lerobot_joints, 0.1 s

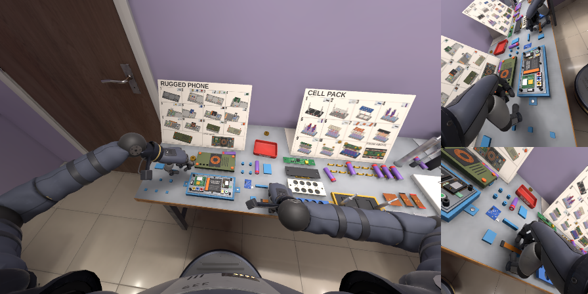R joints 35 55 -81 138 4 -91 92, 356 -192 784, 1 -4 -100, 98 -19 2, 13, tips 17 27 106, 17 67 107, 6 44 72, -10 42 63, -22 39 58. L joints 42 55 -56 114 75 -58 -19, 452 155 841, 0 0 -100, -39 92 0, 7, tips 17 -31 107, 18 -63 108, 7 -44 74, -10 -40 66, -22 -39 59. Torso joints 672. Base. Head 0 50. Camera 127 0 1379, 65 0 -76, 0 -100 0
{"right_j1.pos": 34.5, "right_j2.pos": 55.0, "right_j3.pos": -81.3, "right_j4.pos": 137.9, "right_j5.pos": 3.5, "right_j6.pos": -91.1, "right_j7.pos": 91.9, "right_grip.pos": 14, "right_thumb_x.pos": 17.4, "right_thumb_y.pos": 27.1, "right_thumb_z.pos": 106.3, "right_index_x.pos": 17.3, "right_index_y.pos": 67.4, "right_index_z.pos": 107.4, "right_middle_x.pos": 6.3, "right_middle_y.pos": 43.7, "right_middle_z.pos": 72.4, "right_ring_x.pos": -10.1, "right_ring_y.pos": 42.2, "right_ring_z.pos": 62.5, "right_little_x.pos": -21.8, "right_little_y.pos": 39.3, "right_little_z.pos": 57.5, "left_j1.pos": 41.8, "left_j2.pos": 54.8, "left_j3.pos": -55.9, "left_j4.pos": 114.2, "left_j5.pos": 75.2, "left_j6.pos": -57.9, "left_j7.pos": -19.4, "left_grip.pos": 8, "left_thumb_x.pos": 16.9, "left_thumb_y.pos": -30.8, "left_thumb_z.pos": 106.9, "left_index_x.pos": 18.0, "left_index_y.pos": -62.9, "left_index_z.pos": 107.8, "left_middle_x.pos": 6.6, "left_middle_y.pos": -43.6, "left_middle_z.pos": 73.8, "left_ring_x.pos": -10.1, "left_ring_y.pos": -39.9, "left_ring_z.pos": 66.0, "left_little_x.pos": -21.5, "left_little_y.pos": -38.6, "left_little_z.pos": 59.3, "t1.pos": 671.7, "forward.pos": 0.0, "left.pos": 0.0, "turn_left.pos": 0.0, "pan.pos": 0.1, "tilt.pos": 49.7}

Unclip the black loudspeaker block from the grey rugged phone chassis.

{"right_j1.pos": 34.5, "right_j2.pos": 55.0, "right_j3.pos": -81.3, "right_j4.pos": 137.9, "right_j5.pos": 3.5, "right_j6.pos": -91.1, "right_j7.pos": 91.9, "right_grip.pos": 14, "right_thumb_x.pos": 17.3, "right_thumb_y.pos": 26.7, "right_thumb_z.pos": 106.8, "right_index_x.pos": 17.3, "right_index_y.pos": 67.5, "right_index_z.pos": 107.3, "right_middle_x.pos": 6.3, "right_middle_y.pos": 43.7, "right_middle_z.pos": 73.4, "right_ring_x.pos": -10.1, "right_ring_y.pos": 41.2, "right_ring_z.pos": 64.9, "right_little_x.pos": -20.8, "right_little_y.pos": 39.2, "right_little_z.pos": 59.1, "left_j1.pos": 41.8, "left_j2.pos": 54.8, "left_j3.pos": -55.9, "left_j4.pos": 114.2, "left_j5.pos": 75.2, "left_j6.pos": -57.9, "left_j7.pos": -19.4, "left_grip.pos": 8, "left_thumb_x.pos": 16.9, "left_thumb_y.pos": -30.6, "left_thumb_z.pos": 107.0, "left_index_x.pos": 18.0, "left_index_y.pos": -62.8, "left_index_z.pos": 107.7, "left_middle_x.pos": 6.6, "left_middle_y.pos": -43.8, "left_middle_z.pos": 73.5, "left_ring_x.pos": -10.2, "left_ring_y.pos": -40.3, "left_ring_z.pos": 65.8, "left_little_x.pos": -21.2, "left_little_y.pos": -38.5, "left_little_z.pos": 59.3, "t1.pos": 671.7, "forward.pos": 0.0, "left.pos": 0.0, "turn_left.pos": 0.0, "pan.pos": 0.1, "tilt.pos": 49.6}
